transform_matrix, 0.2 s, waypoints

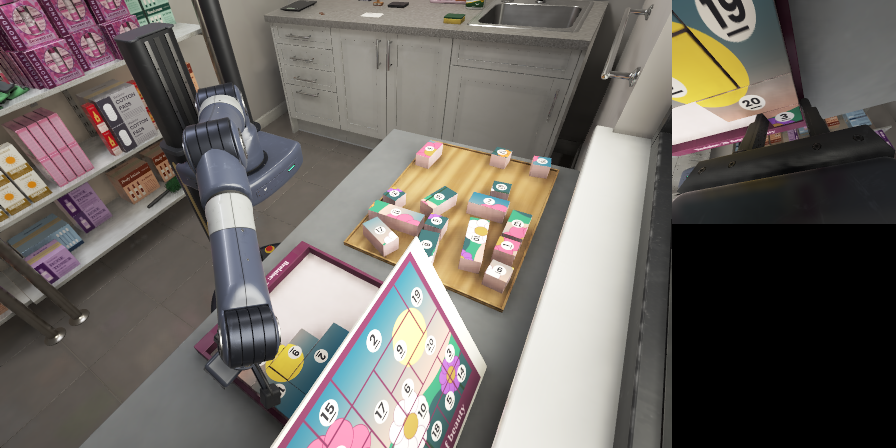R 470 -433 43, -50 2 -86, -4 -100 0, 48. Base. Camera 843 -542 653, -46 55 -69, 82 56 -10
matrix: 0.864 -0.038 -0.502 0.470 -0.032 -0.999 0.020 -0.433 -0.503 -0.001 -0.865 0.043; gripper: 0.048
base: 0.000 0.000 0.000

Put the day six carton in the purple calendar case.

matrix: 0.864 -0.038 -0.502 0.470 -0.032 -0.999 0.020 -0.432 -0.502 -0.001 -0.865 0.057
